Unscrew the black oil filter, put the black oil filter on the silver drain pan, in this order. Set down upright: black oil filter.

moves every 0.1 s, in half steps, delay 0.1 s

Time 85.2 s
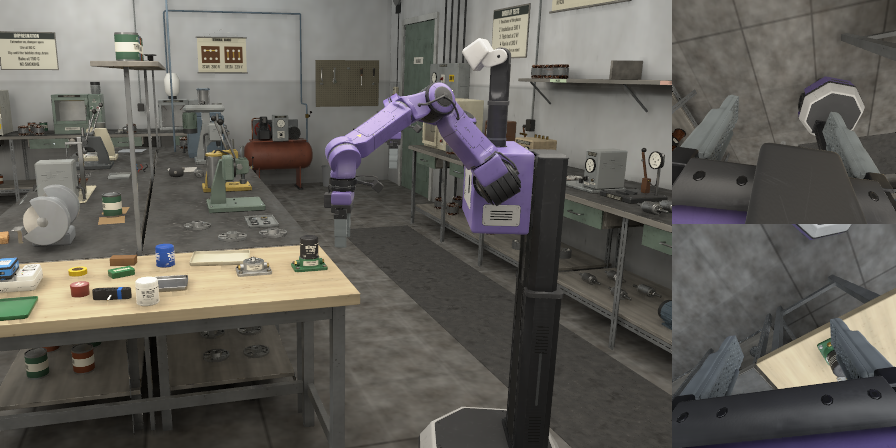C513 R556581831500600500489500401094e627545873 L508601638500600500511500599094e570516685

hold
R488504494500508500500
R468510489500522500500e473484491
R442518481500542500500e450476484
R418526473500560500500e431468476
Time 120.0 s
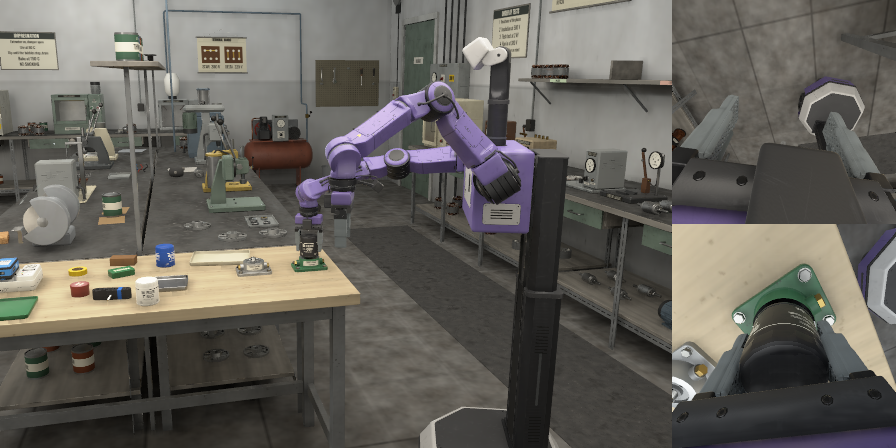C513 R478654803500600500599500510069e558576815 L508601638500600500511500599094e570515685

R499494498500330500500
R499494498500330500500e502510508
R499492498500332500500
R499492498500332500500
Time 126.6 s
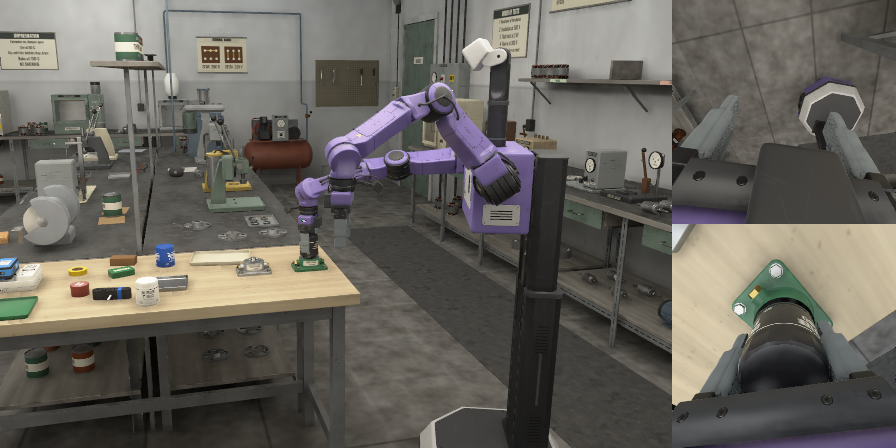C513 R478653802500600500511500599069e559577816 L508601638500600500511500599094e570516685

R500496500
R500498500498472501500
hold
hold
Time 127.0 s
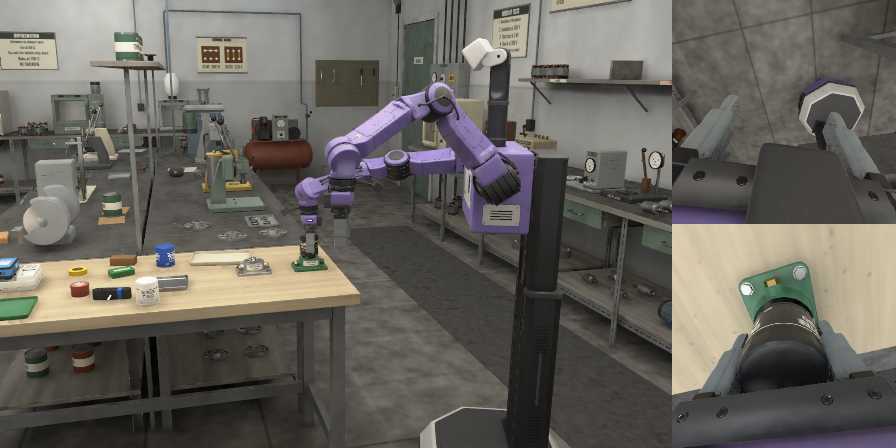C513 R478653803500600500483500598069e559578816 L508601638500600500511500599094e570516685

hold
R500482500
R500464500
R500438500e501470521
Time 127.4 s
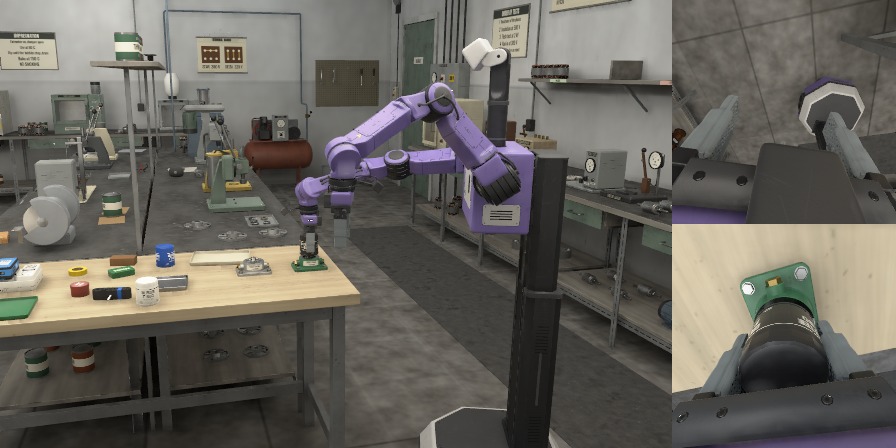C513 R478652802500600500482500598069e559577817 L508601638500600500511500599094e570516685

R503418501
R502400499
R503394501
R502402499
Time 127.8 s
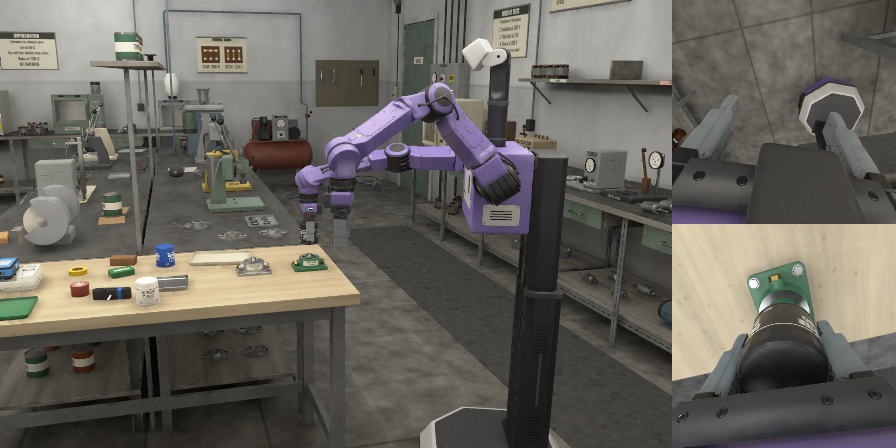C513 R478638802499600500482500598069e559569821 L508601638500600500511500599094e570516685

R502420499
R502446499
hold
R500488500
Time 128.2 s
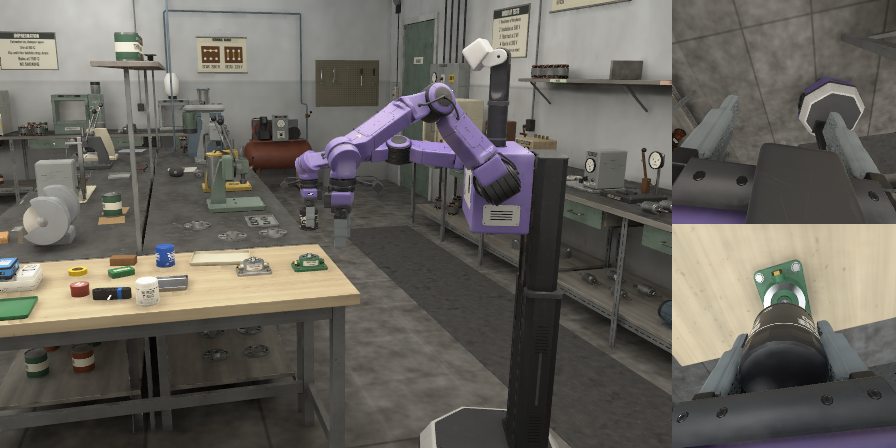C513 R478628802500600500482500598069e560564822 L508601638500600500511500599094e570516685

hold
hold
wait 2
B501500504
B503500511
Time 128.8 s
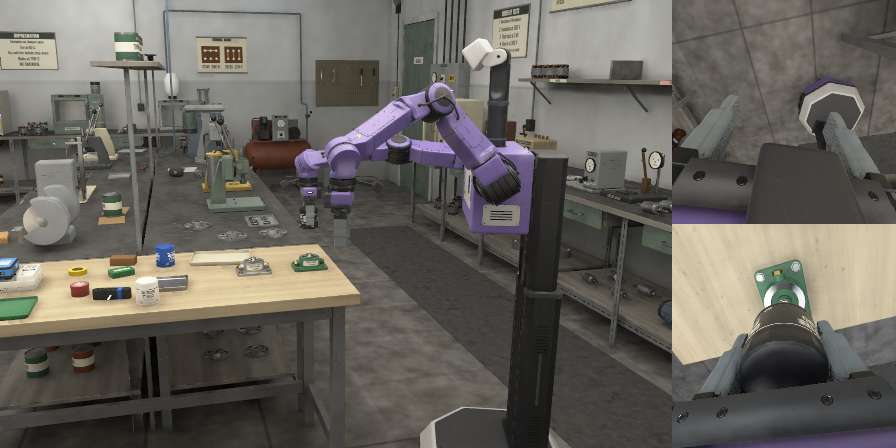C513 R478628802500600500482500598069e560564822 L508601638500600500511500599094e570516685

B505500520
B506500528
R500498496 L500502496 B508500535
R500498496 L503500496 B510500543
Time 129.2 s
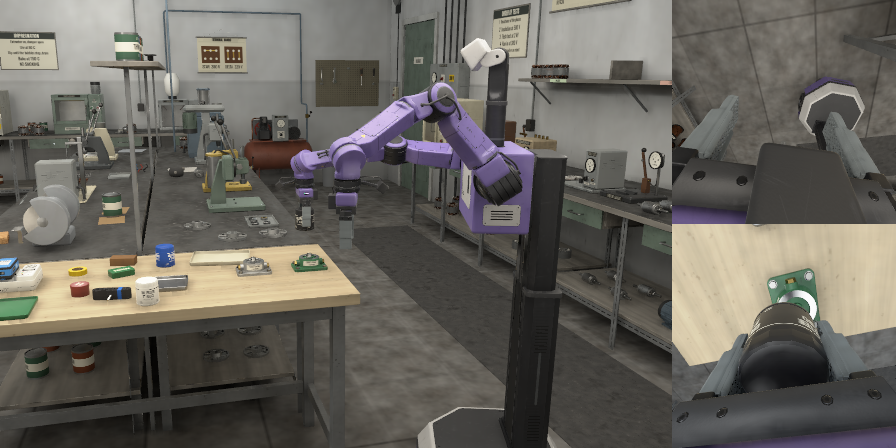C513 R473628793500600499476501597069e552564816 L512601630500600500505500600094e572516680

B512501550
B513501557
L503500496 B515501563
R501498497 B516501568
